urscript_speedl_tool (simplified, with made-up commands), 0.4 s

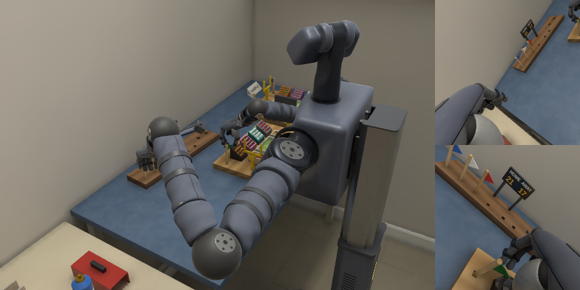R 21 868 1403, -3 100 5, -84 -5 54, 17, tips 15 31 125, 24 62 125, 7 63 126, -10 40 66, -22 39 59. L -175 653 906, 0 100 0, 48 0 -88, 96, tips 15 9 124, 21 -103 125, 4 -103 125, -12 -104 122, -27 -99 105. Base. Camera 976, -2 53 85, 100 3 0

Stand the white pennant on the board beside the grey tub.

right: speedl(in_tool([0.013, 0.023, -0.084, 0.00, 0.00, 0.00]), a=5)
right: rq_move(208)
right: set_thumb([0.000, 0.000, 0.000])
right: set_index([0.000, 0.003, 0.000])
right: set_middle([0.000, 0.000, 0.000])
right: set_ring([0.000, 0.000, 0.000])
right: set_little([0.000, 0.000, 0.000])
left: speedl(in_tool([0.000, 0.000, 0.000, 0.00, 0.00, 0.00]), a=5)
left: rq_move(0)
left: set_thumb([0.000, 0.000, 0.000])
left: set_index([0.000, 0.000, 0.000])
left: set_middle([0.000, 0.000, 0.000])
left: set_ring([0.000, 0.000, 0.000])
left: set_little([0.000, 0.000, 0.000])
set_base([0.000, 0.000, 0.000])
